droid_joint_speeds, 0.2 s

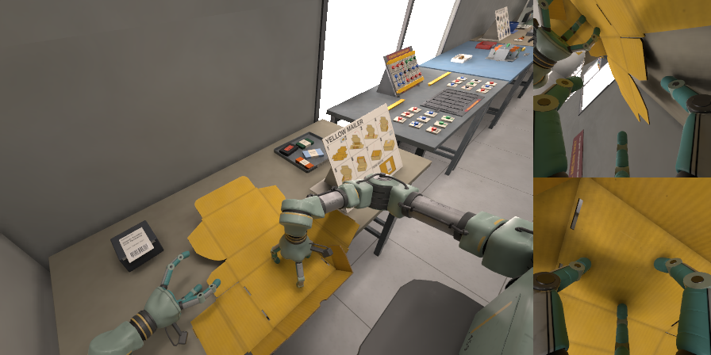R joints 76 15 -77 96 -146 124 128, 481 -16 17, 1 1 -100, 5 100 1, 97, tips 0 -57 147, 50 29 146, -48 28 146. L joints 53 42 -43 58 -72 87 58, 618 225 80, 23 -95 -21, 16 25 -96, 121, tips 0 68 147, 59 -34 146, -59 -34 147. Torso joints 267. Base. Camera 215 281 703, 60 -49 -64, -67 -74 -6

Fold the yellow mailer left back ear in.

[0.00, 0.00, 0.00, 0.00, 0.00, 0.00, 0.00, 0.28, 0.000, -0.005, -0.001, 0.000, 0.000, 0.000, -0.005, 0.000, -0.004, -0.19, -0.01, 0.07, 0.78, -0.01, -0.65, 0.72, 0.15, 0.000, 0.000, 0.000, 0.000, 0.000, 0.000, 0.000, 0.000, 0.000, 0.000, 0.000, 0.000, 0.00]
